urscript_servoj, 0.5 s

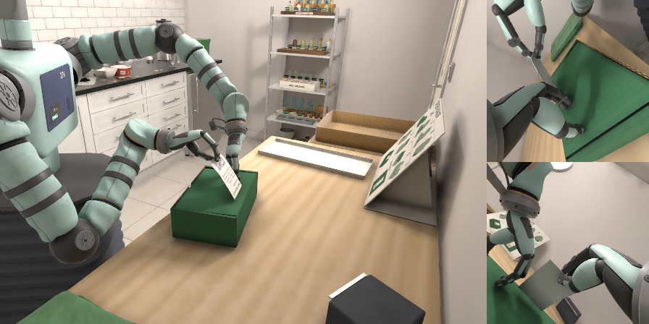R joints 25 14 -46 124 -18 -106 87, 468 -97 185, 71 -22 -67, 65 -16 75, 0, tips 12 33 103, 17 42 104, 3 41 105. L joints 109 23 -132 69 4 40 61, 530 -18 97, 16 -5 -99, 22 98 -2, 40, tips 13 -13 105, 18 -66 105, 3 -66 105. Torso joints 302. Base. Camera 429 -884 528, 13 90 -41, 99 -13 2
servoj([0.4447, 0.2458, -0.7964, 2.1706, -0.3184, -1.8561, 1.5262]) # right
rq_move(255) # right
set_thumb([0.012, 0.033, 0.103]) # right
set_index([0.017, 0.042, 0.104]) # right
set_middle([0.003, 0.041, 0.105]) # right
servoj([1.9105, 0.4083, -2.3008, 1.2109, 0.0688, 0.6961, 1.0584]) # left
rq_move(128) # left
set_thumb([0.013, -0.013, 0.105]) # left
set_index([0.018, -0.066, 0.105]) # left
set_middle([0.003, -0.066, 0.105]) # left
set_torso([0.302])
set_base([0.000, 0.000, 0.0000])

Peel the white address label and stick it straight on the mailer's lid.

servoj([0.3567, 0.2717, -0.9122, 2.1373, -0.4294, -1.8331, 1.6390]) # right
set_thumb([0.012, 0.043, 0.099]) # right
set_index([0.017, 0.035, 0.101]) # right
set_middle([0.004, 0.038, 0.102]) # right
servoj([1.9049, 0.4037, -2.3014, 1.2042, 0.0674, 0.6972, 1.0567]) # left
set_thumb([0.013, -0.013, 0.104]) # left
set_index([0.018, -0.065, 0.105]) # left
set_middle([0.003, -0.066, 0.106]) # left
set_base([0.000, 0.000, 0.0004])
